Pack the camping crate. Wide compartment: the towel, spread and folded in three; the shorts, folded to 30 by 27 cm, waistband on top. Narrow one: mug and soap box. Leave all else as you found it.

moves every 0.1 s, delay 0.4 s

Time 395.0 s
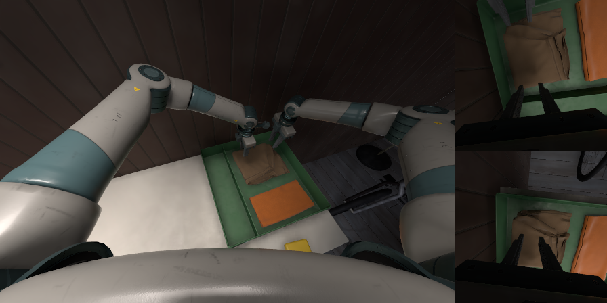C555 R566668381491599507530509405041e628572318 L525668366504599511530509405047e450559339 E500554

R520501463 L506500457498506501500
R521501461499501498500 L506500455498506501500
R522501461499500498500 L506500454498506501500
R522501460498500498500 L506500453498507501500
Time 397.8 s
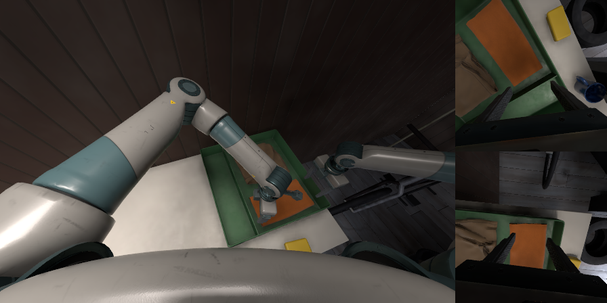C555 R603672319500600500529500404084e662565272 L537669293500600500494500400104e472566334 E500554

B445533486
B447532486
B451529487
B457526489
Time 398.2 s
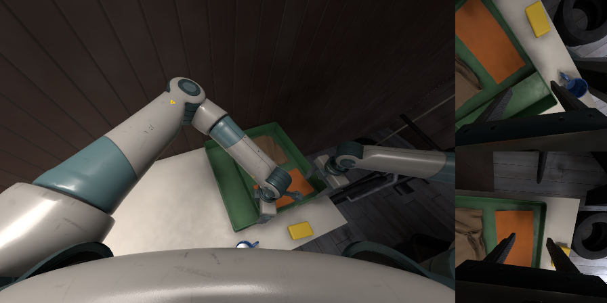C555 R602671319500600500529500404084e663565273 L537668293500600500494500400104e472566335 E500554

B466520491
B477514494
B488507497
hold
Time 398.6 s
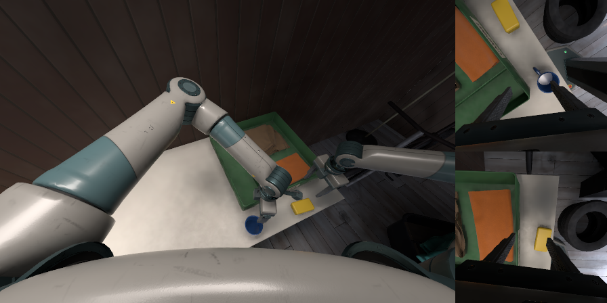C555 R603671320500600500529500404084e663565274 L538668294500600501494501400104e473566336 E500554

hold
hold
hold
hold
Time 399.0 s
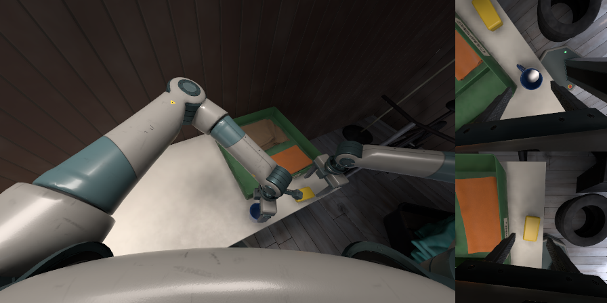C555 R604671321500600501529501404084e663565276 L538668295500600501494501400104e473566337 E500554

hold
hold
hold
hold
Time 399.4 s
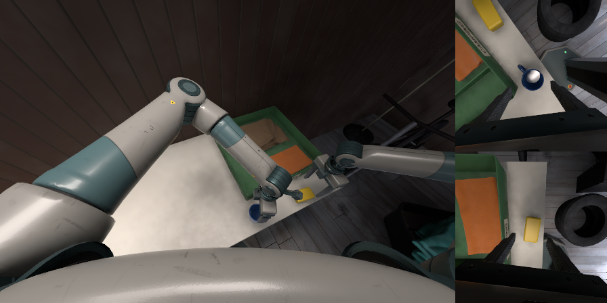C555 R603672319500600500529500404084e662565273 L537669294500600500494500400104e472566334 E500554

hold
hold
R499504498 L499502498
R500511499 L500506498
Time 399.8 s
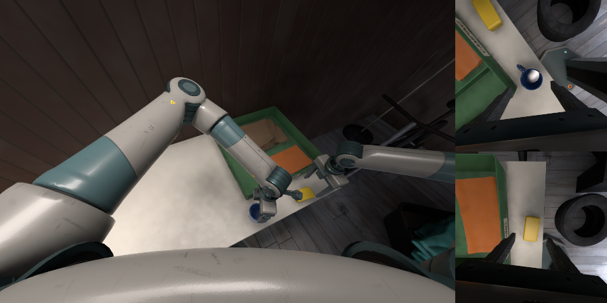C555 R603671320500600500529500404084e663565274 L538668294500600500494500400104e473566335 E500554

R500519499 L502512498e499519497
R500523499 L502515498e495529496
R500526499 L502518499e495530495
R500527499 L501520499
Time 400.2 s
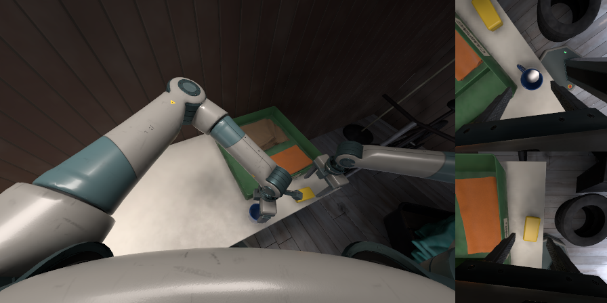C555 R603672320500600500529500404084e663565274 L538669294500600500494500400104e473566335 E500554

R500528499 L500522498
R500529499 L500523498e496526494
R500529499 L500525498e492533492
R499528499 L499526499e492534491
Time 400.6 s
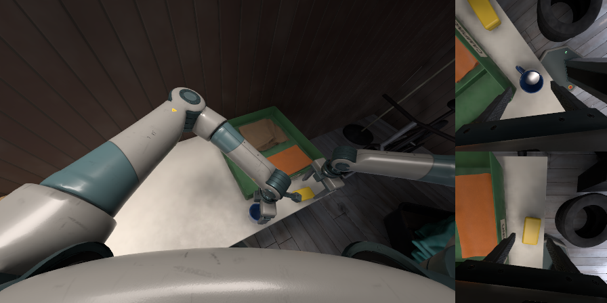C555 R603679320500600500529500404084e661568275 L538673294500600500494500400104e471574334 E500554

R499527499 L499527500e496526492
R499526499 L499527499
R499523499 L500524499
R500518499 L499520499e497520492
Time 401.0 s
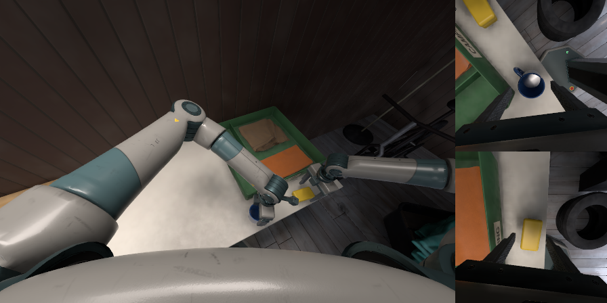C555 R603690320500600500529500404084e659573278 L539682293500600500493500400104e470583332 E500554

R499511499 L499512499e495516494
hold
hold
hold
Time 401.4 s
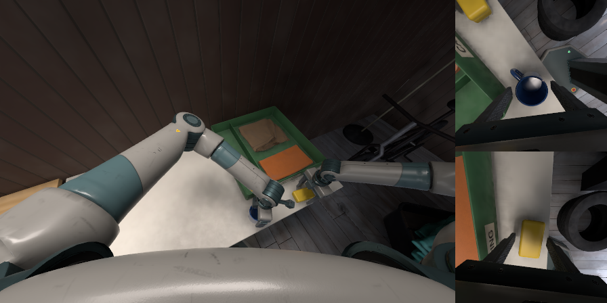C555 R604699320500600500529500404084e657578281 L539691293500600500494500400104e470591329 E500554

R499499499500499500493 L500499499500500500493
hold
R499498499500500500493 L499499499500500500493
hold
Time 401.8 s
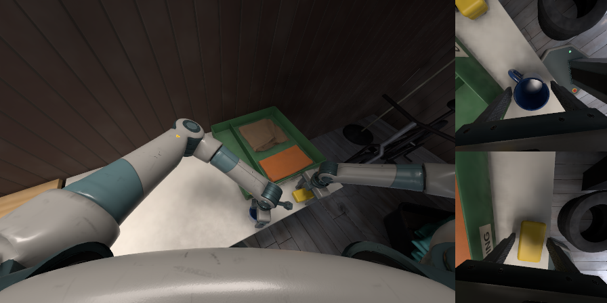C555 R604703320500600500529500404084e656580282 L539695293500600500494500400104e469595328 E500554

R499498499500500500493 L499499499500500500493
hold
R500499499500500500493 L499499499500500500493
hold
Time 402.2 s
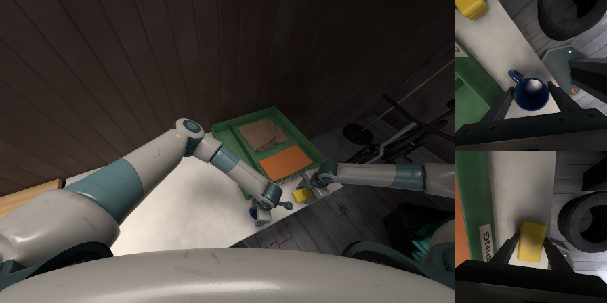C555 R603703320500600500530500405069e656580282 L539695293500600500494500400090e469595328 E500554

L499500499500500500493
hold
R499499499500500500493
R499499499500500500504 L499500499500500500504
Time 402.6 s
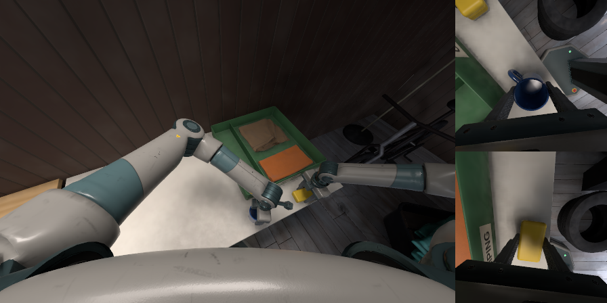C555 R604702320500600500530500405060e656580282 L539695293500600500494500400080e469595328 E500554

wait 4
R499492499 L499492499
R499484499 L499485499
R499476500 L499477500
R498473499 L499474500
R498471499 L499471500
R498469499 L499470500
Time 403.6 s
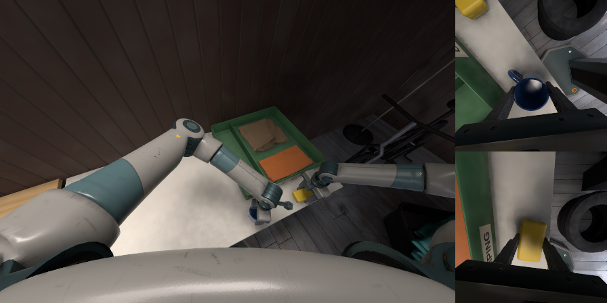C555 R604702320500600500529500404060e656580281 L539695293500600500494500400079e469595328 E500554

R497467499 L498468502500499500500
R495465500 L497466505500497500500
R489464501500499500500e503484501 L494464513500495500500
R482464503e499488507 L492464521500494500500
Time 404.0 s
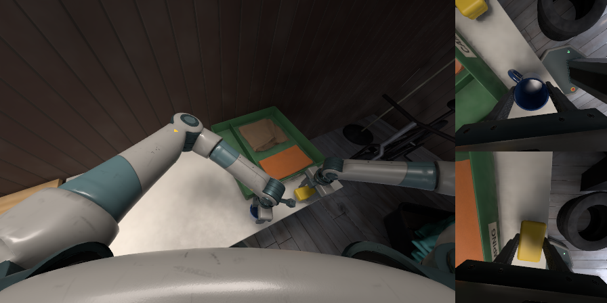C555 R604694320500600500529500404060e658575279 L539686294500600500494500400079e468590330 E500554

R478471505500498499500e496493513 L491471528500493500500
R476480506e493500516 L490480531500491500500
R474489507500498500500e490503520 L490488533500489500500
R473493507 L489493536501488500500
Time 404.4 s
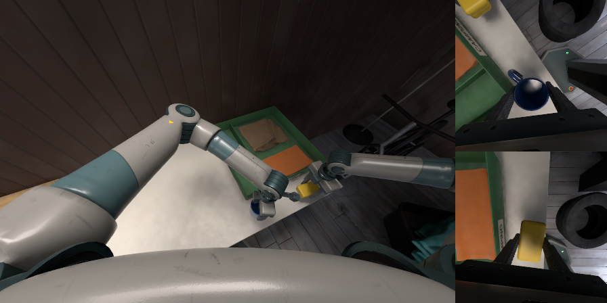C555 R602682320500600500530500404060e660570277 L538675295500600500496500400079e466583333 E500554

R471495508500498500500 L490495538501488500500
R470496508500498500500 L489496540501488500500
R468496508500498500500 L488497542501487499500
R468497508500498500500 L487497544501487499500e481493503
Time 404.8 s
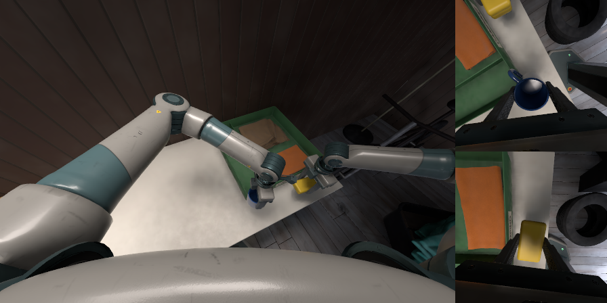C555 R594674322501600500532500405060e658569282 L535667306500600500507500400079e459577336 E500554

R467497508500498500500 L487497544501487499500
R467498508 L488497544500487500500
R467498508501498500500 L488498544500487500500
R467498508 L488498544501487500500
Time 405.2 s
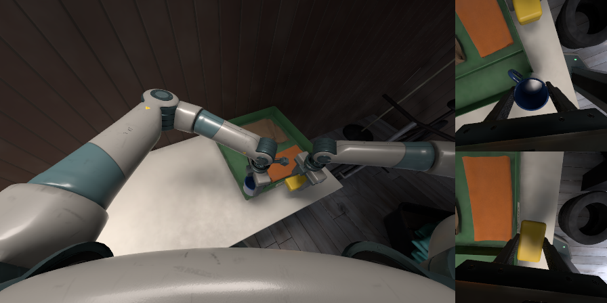C555 R584673325500600500534500406060e653571290 L532666320500600500522500402079e452575337 E500554

R468498508500498500500 L488498543501488500500
R469499508500498500500e476505526 L488498542501488500500
R470499508500498500500 L487499541501488500500
R470500508 L488499541501488499500
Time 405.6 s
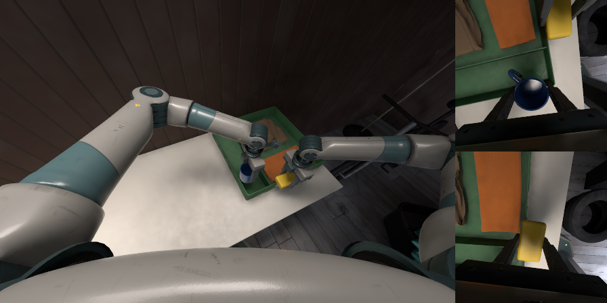C555 R574673328500600500536500407060e646574299 L527666335500600500537500407079e446573337 E500554

R470500507500499500500 L488499541501488499500
R470500507500498500500 L488500541500489500500
R471501507 L487501540500489500500
R472501507 L488501540501489500500
